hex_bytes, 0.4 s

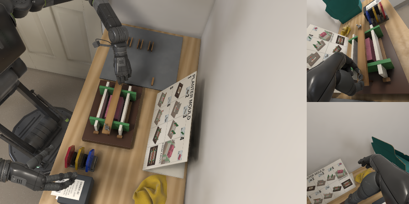R -202 767 203, 65 48 59, 68 -3 -73, 96, tips 15 -12 123, 21 106 124, 4 106 125, -13 107 122, -28 104 102. L -67 1017 682, -1 100 1, -21 -1 98, 13, tips 13 -27 124, 15 -66 124, 7 -43 75, -10 -40 66, -21 -39 60. Base. Camera 1151, 9 87 48, 100 -10 0

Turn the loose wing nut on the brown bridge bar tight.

8047F980080080080000080080080080080080080080080080080080080080080084F76672E8537D75F3FDA9067357F880684F7F18017FF7E68017F87E77FE8017E7800800800
